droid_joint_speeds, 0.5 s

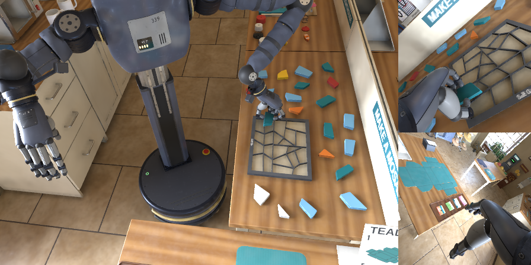R joints 59 68 -27 120 -109 97 -142, 481 -337 406, 0 0 -100, 100 0 0, 96, tips 15 -12 123, 21 106 124, 4 106 125, -13 107 122, -28 104 102. L joints 56 74 -111 130 14 -80 140, 322 357 32, 1 -9 -100, -56 -83 7, 19, tips 17 -23 107, 17 -69 108, 6 -45 63, -10 -43 56, -22 -42 51. Torso joints 834. Base. Camera 1034 -128 978, -62 17 -76, 36 93 -9

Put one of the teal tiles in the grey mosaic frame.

[0.00, 0.00, 0.00, 0.00, 0.00, 0.00, 0.00, 0.00, 0.000, 0.000, 0.000, 0.000, 0.000, 0.000, 0.000, 0.000, 0.000, 0.000, 0.000, 0.000, 0.000, 0.000, 0.000, 0.08, -0.13, 0.00, -0.10, 0.25, -0.09, 0.18, 0.96, 0.000, 0.000, 0.000, 0.000, 0.000, 0.000, 0.000, 0.000, 0.000, 0.000, 0.000, 0.000, 0.000, 0.000, 0.000, 0.000, 0.000, 0.000, 0.000]
